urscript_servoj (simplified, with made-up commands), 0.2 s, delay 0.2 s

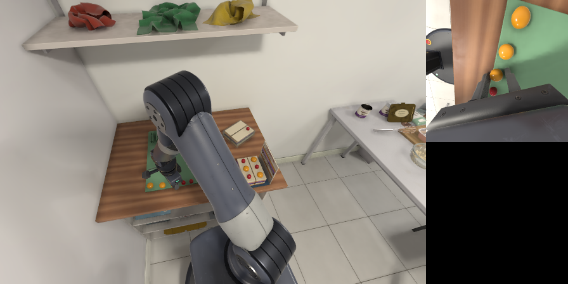R joints -30 48 100 0 32 -84, 414 204 18, 1 0 -100, 91 41 1, 36. Torso joints 510. Base. Head -16 50. Camera 15 134 741, 62 -17 -77, -27 -96 0
servoj([-0.5211, 0.8357, 1.7385, 0.0006, 0.5580, -1.4740])
rq_move(172)
set_torso([0.510])
set_base([0.000, 0.000, 0.0000])
set_head([-0.2709, 0.8713])

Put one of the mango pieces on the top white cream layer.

servoj([-0.5232, 0.8362, 1.7406, -0.0018, 0.5558, -1.4693])
rq_move(185)
set_base([0.000, 0.000, -0.0002])
set_head([-0.2696, 0.8713])
